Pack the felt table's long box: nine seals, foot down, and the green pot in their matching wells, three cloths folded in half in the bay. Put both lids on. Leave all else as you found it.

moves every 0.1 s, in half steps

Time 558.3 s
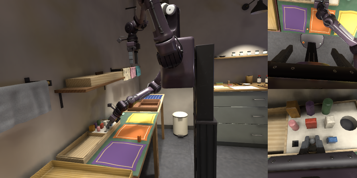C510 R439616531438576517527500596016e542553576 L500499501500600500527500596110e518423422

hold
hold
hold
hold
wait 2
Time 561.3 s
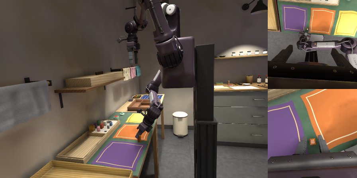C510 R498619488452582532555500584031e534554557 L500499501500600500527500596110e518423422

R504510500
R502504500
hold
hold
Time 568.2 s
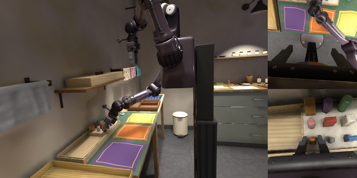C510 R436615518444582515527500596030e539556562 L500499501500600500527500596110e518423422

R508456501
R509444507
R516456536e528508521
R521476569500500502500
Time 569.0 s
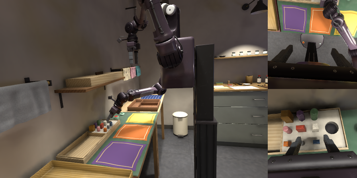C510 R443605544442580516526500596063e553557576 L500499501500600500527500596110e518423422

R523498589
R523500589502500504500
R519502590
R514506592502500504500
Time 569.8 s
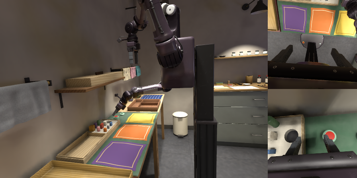C510 R448609584439577517526500597063e569553588 L501499501500600500527500596110e518423422

R495520582
R496522572502500502500
R499528548
R499532524
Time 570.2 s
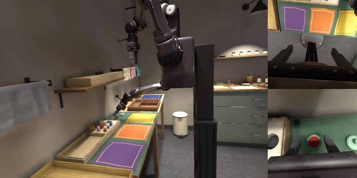C510 R447615598438577517526500597063e568551591 L501499501500600500527500596110e518423422

R501530508
R502526500
R502522498
R502518498
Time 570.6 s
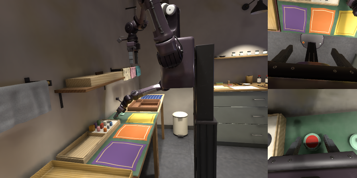C510 R447621598438577517526500597063e567551590 L501499501500600500527500596110e518423421

R502510498
hold
hold
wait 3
R500498496
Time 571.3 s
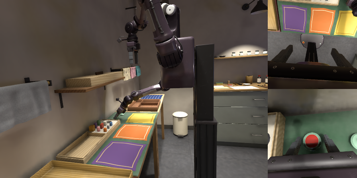C510 R447622598438577517526500597063e566552590 L501499501500600500527500596110e518423422

hold
R500496496
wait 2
R502498498500500500460
R502498498500500500460
R502498498500500500460
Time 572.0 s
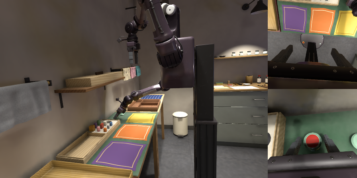C510 R447622598438577517526500597063e566552590 L501499501500600500527500596110e518423422

hold
hold
R500498498500500500460
R500498498500500500490
R500498498500500500490
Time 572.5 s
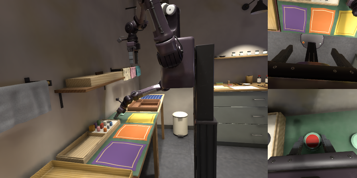C510 R447622598438577517526500597050e566552590 L501499501500600500527500596110e518423422

R500498498500500500490
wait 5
R502488498
R502476498
R502460498e506498503
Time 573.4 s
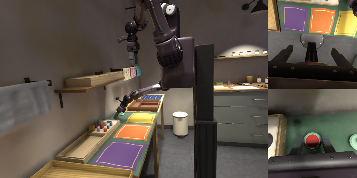C510 R447619598438577517526500597050e567551590 L500499501500600500527500596110e518423422

R501448494e506498503
R496442481
R489444467
R482464446
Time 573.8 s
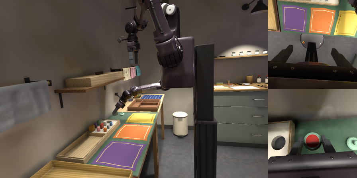C510 R445607593438577517526500597050e567551591 L501499501500600500527500596110e518423422

R475486431
R474498425
R474498425
R476498427e467514468
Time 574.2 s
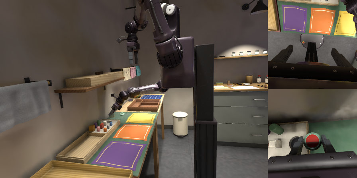C510 R439607577438577517526500597050e561553587 L500499501500600500527500596110e518423422

R477496429e467514468
R481500436
R485502450
R491510469
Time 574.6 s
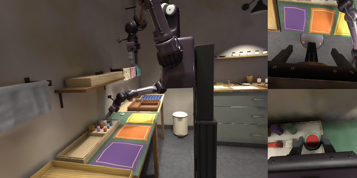C510 R435608565438577517526500597050e555555581 L500499501500600500527500596110e518423422

R496516483
R501518494
R502516498
R502508500
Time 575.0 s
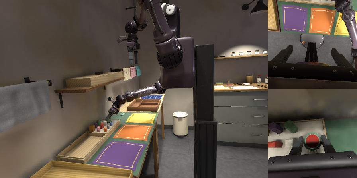C510 R434612564438577517526500597050e554555580 L500499501500600500527500596110e518423422

hold
hold
R502500498
R502500498500502500500
R502502498
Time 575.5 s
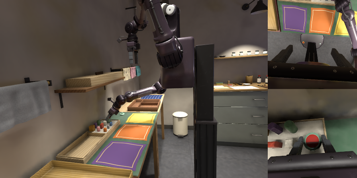C510 R434612564438577517527500596050e554555580 L500499501500600500527500596110e518423422

R502506498
R502510498
R502510498
R502510498
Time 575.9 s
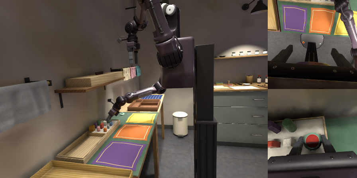C510 R434615564438577517527500596050e554555580 L500499501500600500527500596110e518423422

R502512498
R502510498
R502508498
hold
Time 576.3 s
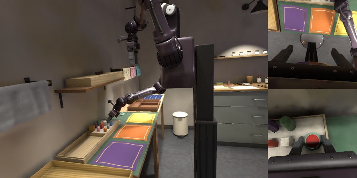C510 R434618564438577517527500596050e553555580 L500499501500600500527500596110e518423422

hold
R500498500500500500510
R500498500500500500507
hold
R502498498
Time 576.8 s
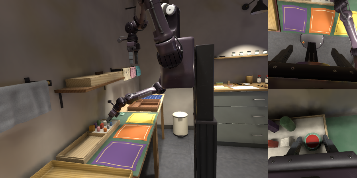C510 R434618564438577517527500596060e553555579 L501499501500600500527500596110e518423422

hold
hold
hold
hold
hold
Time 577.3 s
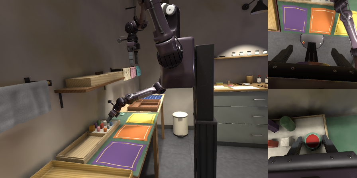C510 R434618564438577517527500596057e553555580 L501499501500600500527500596110e518423422

R502486498
R504470496
R508450497e510500503
R513440495e512502501
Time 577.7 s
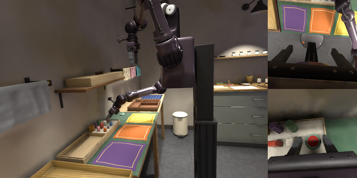C510 R435610564438577517527500596057e555555580 L500499501500600500527500596110e518423422

R518446486498508498500
R523460476494516495500
R527478469488524495500
R528494465487530493500
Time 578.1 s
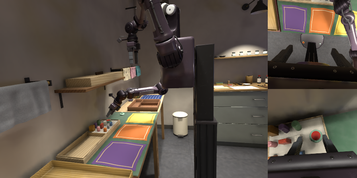C510 R440603559442579520537504593057e557557578 L501499501500600500527500596110e518423422

R528500461487532493500
R530502461487532493500
R534502461487532493500
R532500459487532493500
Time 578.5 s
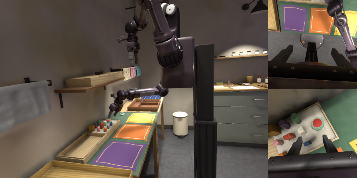C510 R447603550454585524561511578057e556560572 L500499501500600500527500596110e518423422

R532502459487532493500
R532502459487532493500
R530500459487532493500
R530502459487532493500
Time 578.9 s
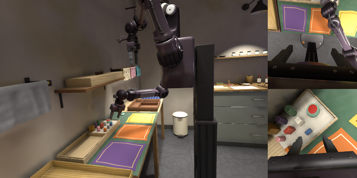C510 R454604541465590525579514559057e555562567 L500499501500600500527500596110e518423422

R532502459485532492500
R532502459485530492500
R532500459487530493500
R532500459487532491500
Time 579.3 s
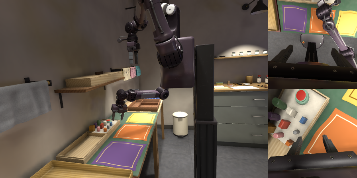C510 R461605532476595522592515537057e555563561 L501499501500600500527500596110e518423422

R532500459487532491500
R530500459487532493500
R531500457487532493500
R533502457485532492500
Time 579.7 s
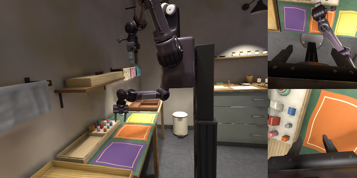C510 R467605523487598516599512512057e554564555 L500499501500600500527500596110e518423422

R533502457485530492500
R532500459487530493500
R533500457487532493500
R531500457487532493500
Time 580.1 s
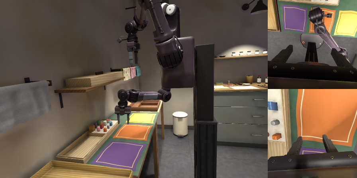C510 R474605514495600507599506487057e556565549 L500499501500600500527500596110e518423422

R526500463489528493500
R523500468488522495500
R519500476492516495500
R512498485494512497500
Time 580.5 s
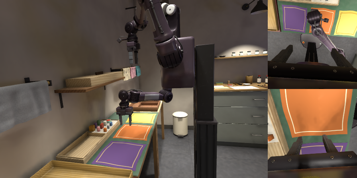C510 R478605507500600501596500471057e558566544 L500499501500600500527500596110e518423422

R507498493e494500499
Re494498503
hold
hold
hold
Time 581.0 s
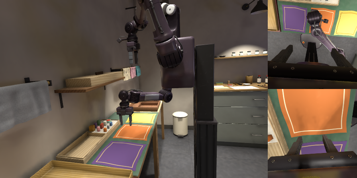C510 R478605507500600500595500470057e557566544 L500499501500600500527500596110e518423422

hold
hold
R502500502
hold
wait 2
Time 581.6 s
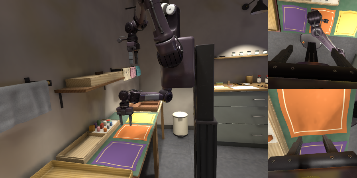C510 R478606507500600500595500470057e558566545 L500499501500600500527500596110e518423422

B499504500
B495515501
B490529502
B486540502
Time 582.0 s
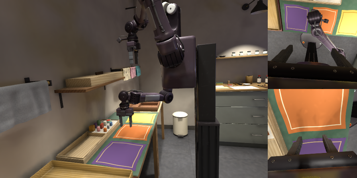C510 R479606499500600499595500470057e558566538 L501500494500600499527501596110e519423415

B484544502
B486540502
B490529502
B495513501
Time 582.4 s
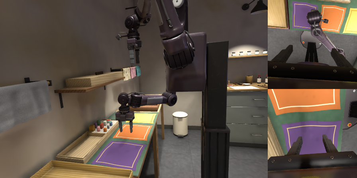C510 R480605479500600501596500471057e558566520 L502499472500600501526499596110e520423397

hold
hold
hold
hold
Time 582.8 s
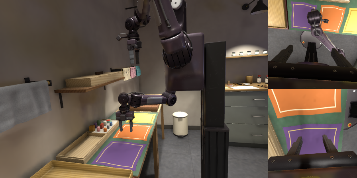C510 R480606483500600499596500471057e559566520 L502500477500600499527501596110e520423397

hold
hold
hold
hold
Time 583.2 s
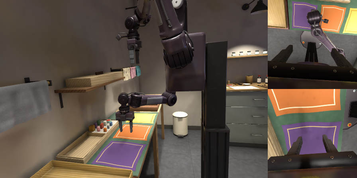C510 R480606481500600500596500471057e559566519 L502499475500600500526500596110e520423396

hold
hold
hold
L502500498502496500500
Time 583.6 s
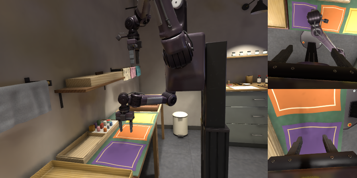C510 R480606481500600500596500471057e559566520 L502499475500600500526500597110e520423396

L500502502502492498500
L495502508504488498500
L493504511506482499500
L491506511506476497500
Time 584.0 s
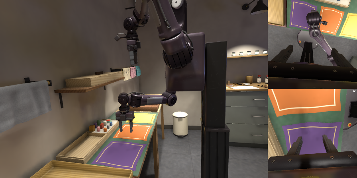C510 R480606481500600500596500471057e559566520 L500500477502600504515496599110e518425396

L489508511507472495500
L487508513509468495500
L484510516511462493500
L482512518511458491500
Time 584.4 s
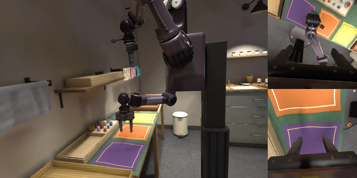C510 R480606481500600500596500471057e559566519 L496503480505599511488489599110e511428394

L480514518511454489500e467522488
L478516518511448487500
L474516519512444485500
L470520519512440483500
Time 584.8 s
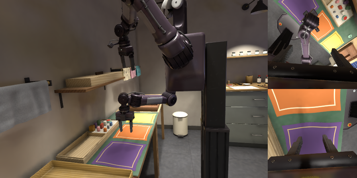C510 R480606481500600500596500471057e559566520 L490506484509597523448485584110e503434392

L468522519512436481500
L466524517510432477500
L464528514511428475500
L461534512509424473500
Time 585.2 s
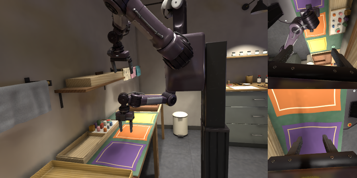C510 R480606481500600500596500471057e559566520 L482513487510593535411493545110e494443388

L459538508507420469500
L457542504506420466500
L458550498504418466500
L459560490502416466500
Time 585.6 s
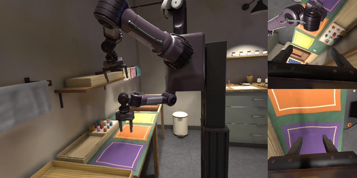C510 R480606481500600500596500471057e559566520 L472523487509589545403518485110e486455383

L462568482498414464500
L467574474494414463500
L473582467492414463500
L480588458490414465500
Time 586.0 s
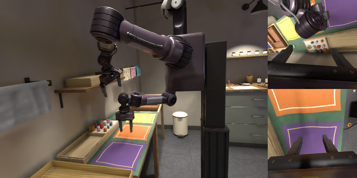C510 R480606481500600500596500471057e559566520 L464541481505589545441539429110e482468378

L487590450487416468500e492556481
L496590445485420470500e494558481
L504590442483422472500e496552483
L511590439483424474500e500546482
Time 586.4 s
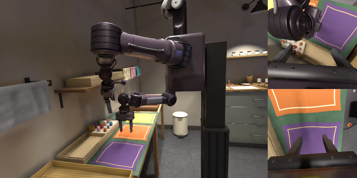C510 R480606481500600500596500471057e559566520 L463561468501593536502536407110e481480374

L517586437482428478500e502546484
L521580436480432480500e501544488
L525572436482436484500e505540487
L529566437481438486500e507538487
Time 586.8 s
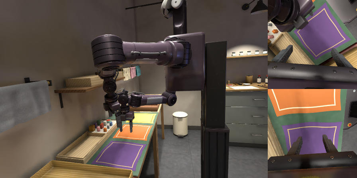C510 R480606481500600500596500471057e559566520 L468579454499597523553520417110e483489370

L528560441483442488500e509536487
L530552445485448492500
L530546447485454494500
L529540453485458494500
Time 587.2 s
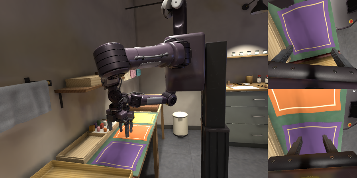C510 R480606481500600500596500471057e559566520 L474590441499599511581507442110e485496366

L527534459487464495500
L526528463488468497500e509524489
L523522468490472499500
L519518474492478499500
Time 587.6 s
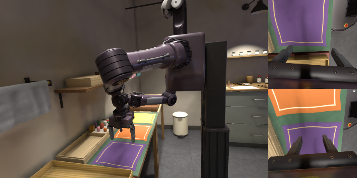C510 R480606481500600500596500471057e559566520 L478596433500600503593501463110e487500364

L514514479494484499500
L511508487496488500500
L509504493
hold
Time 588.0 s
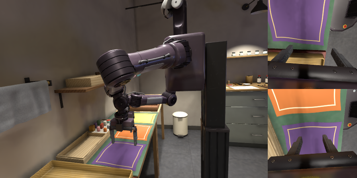C510 R480606481500600500596500471057e559566520 L480598431500600500595500470110e488501363

hold
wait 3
L502496502
L504496502
hold
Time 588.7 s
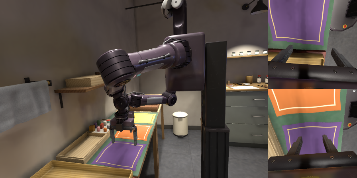C510 R480606481500600500596500471057e559566520 L480598431500600500595500469110e488501363

hold
R502504502 L496508504500498500460
R502512502 L485520504500498500460
R502522502 L473534507498500500460
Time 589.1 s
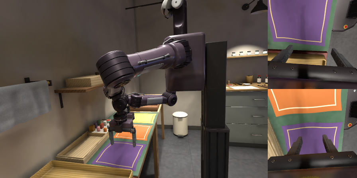C510 R480608481500600500596500471057e559566519 L478601431500600500595500470110e487502364

R502528504 L465546510
R501536506500502500500 L456556513
R501540506 L450564513502500502460
R504546504 L457566511502500502473
